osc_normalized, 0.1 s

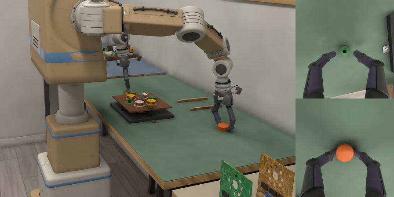R 522 -293 17, 13 1 -99, 9 -100 0, 40, tips 0 -28 145, 0 28 146. L 340 272 47, 14 -4 -99, -26 -96 0, 46, tips 0 31 146, 0 -31 147. Base. Camera -310 -1436 543, 39 87 -30, 92 -40 3

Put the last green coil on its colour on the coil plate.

[0.000, 0.000, 0.000, 0.000, 0.000, 0.000, 0.61, 0.000, 0.000, 0.000, 0.000, 0.000, 0.000, 0.000, 0.000, -0.044, 0.000, 0.000, 0.000, 0.35, 0.000, -0.026, 0.006, 0.000, 0.032, 0.000, 0.000, 0.000, 0.000]
